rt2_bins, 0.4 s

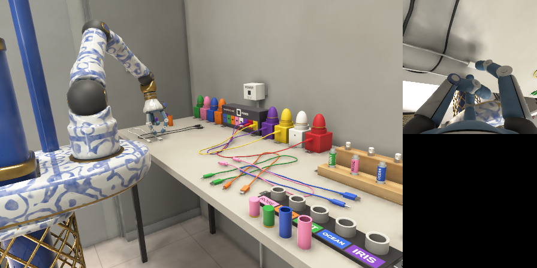R 387 337 39, 1 -25 -97, 0 -97 25, 30, tips 0 28 103, 18 10 146, -18 10 146. Base. Camera -71 -895 360, 47 84 -26, 86 -50 -7

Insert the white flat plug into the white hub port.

0 127 126 111 128 128 134 200 128 128 128 128 128 128 128 128 128 128 128 128
